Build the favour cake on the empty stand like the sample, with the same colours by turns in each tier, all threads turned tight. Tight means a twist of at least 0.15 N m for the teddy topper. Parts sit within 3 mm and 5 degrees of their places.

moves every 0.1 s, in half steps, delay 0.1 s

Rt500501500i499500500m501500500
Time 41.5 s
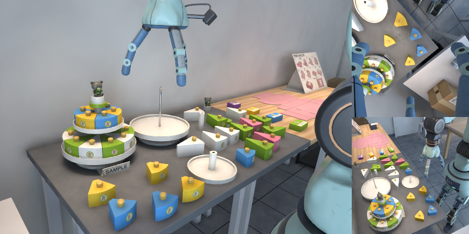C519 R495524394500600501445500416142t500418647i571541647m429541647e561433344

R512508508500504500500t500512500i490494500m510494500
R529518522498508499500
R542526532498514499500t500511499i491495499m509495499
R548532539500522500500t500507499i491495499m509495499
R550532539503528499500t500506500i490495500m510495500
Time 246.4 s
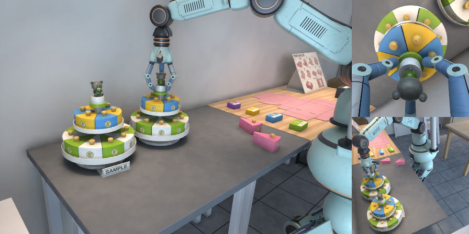C519 R489557502500600500409500542047t500469646i527516647m473516647e571479479

R500500500500384500500
R500500500500382500500
R500500500498384499500
R500500500498384499500
R500500500500384500500
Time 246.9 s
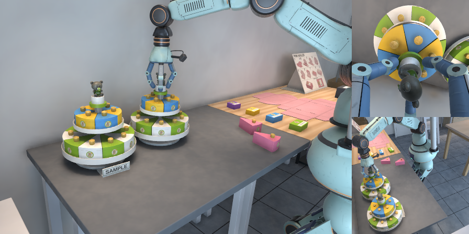C519 R489557501500600500422500437047t500469646i527516647m473516647e572479479

R500500500499384502500
R500500500499382502500
R500500500500382500500
R500500500500382500500
R500500500500384500500t500501500i497498499m503498499
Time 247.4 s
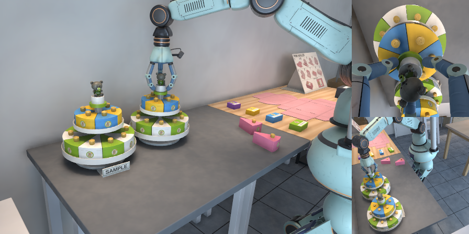C519 R489557501500600500521500402047t500469646i527516647m473516647e572479479

R500500500500384500500t500505499i493496498m507496498
R500500500500400500500t500504500i496498500m504497500
R500500500500434500500t500504501i497498501m503498501
R500500500500466500500t500503501i502501501m498501501
R500500500t500504500
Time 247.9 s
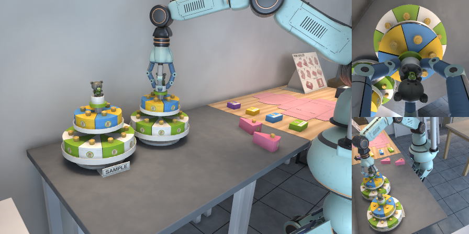C519 R489557501500600501587500451038t500473647i523514647m477513647e572479479

Rt500505500
Rt500502499i497498499m503499499
Rt500506497i490494496m510495496
R500500500500518500500t500511495i484491494m516491494
R500500500500564500500t500513494i483490492m516491493
R500498500500602500500t500509496i488493495m510493496
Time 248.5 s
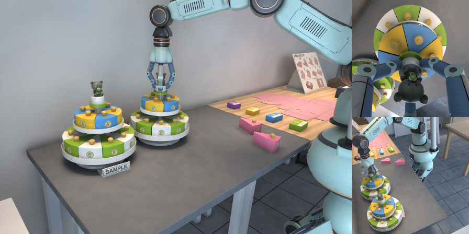C519 R489557501500600500586500449033t500476646i522513646m479513645e571479479

R500498500500618500500
R500498500500618500500t500510496i487493494m511492495
R501498498500620500500t500512495i485492493m512491494
R501498498502618501500t500513495i485491493m513491494
R500498500503620499500
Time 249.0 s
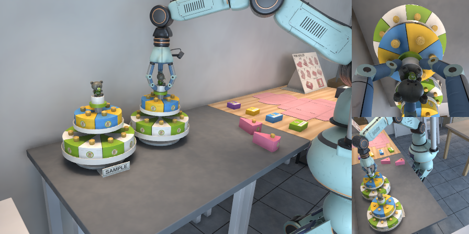C519 R489557502500600500498500400033t500476646i522512646m479512646e572479479

R500498500501616498500
R501498498500618500500
R501498498500618500500
R501498498500618500500
R501500498500618500500
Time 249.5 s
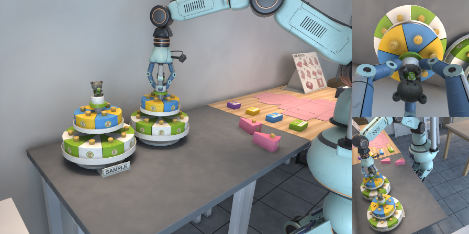C519 R489557502500600500409500459033t500476646i522512646m479512646e572479479

R501500498500618500500
R501498498501616498500
R499498497501620498500
R499500497500618500500
R501500498502616501500
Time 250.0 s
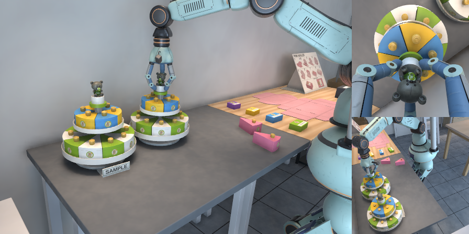C519 R489557502500600500424500564032t500476646i521513646m478512646e571479479

R501498498500618500500i487490494m514491493
R498498499500620500500
R498500499500618500500
R499500497500616500500
R498500499500616500500
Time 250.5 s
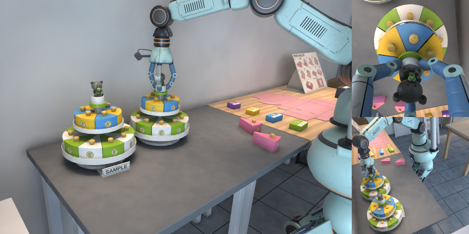C519 R489558502500600500525500597032t500476646i521513646m479512646e572479479

R498500499501620498500
R498500499503616499500
R498500499502610501500t500512495i487489493m513489493
R500498500500590500500
R500500500500558500500
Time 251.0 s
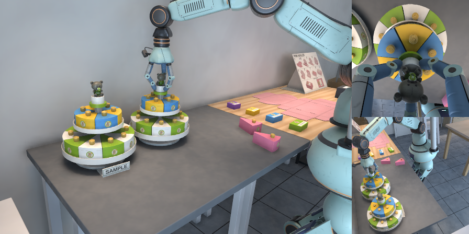C519 R489558501500600500597500523033t500477646i522513646m479512646e572479479

R498500499500530500500t500508497i491494496m508493496
R498498499500514500500t500501500i498499500m501499500
Rt500498500i501501500m498501500
R500500500t500496500i503502500m497502500
Rt500495500i504502500m496502500
